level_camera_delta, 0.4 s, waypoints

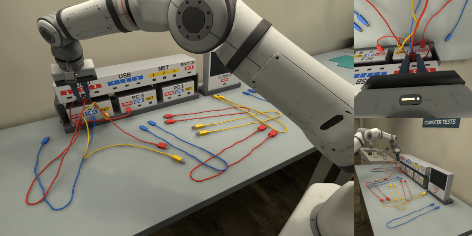R -322 261 577, -15 94 30, -90 -1 -43, 18. Camera 412, -2 53 85, 100 5 0

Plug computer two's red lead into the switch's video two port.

R501500500495500497492
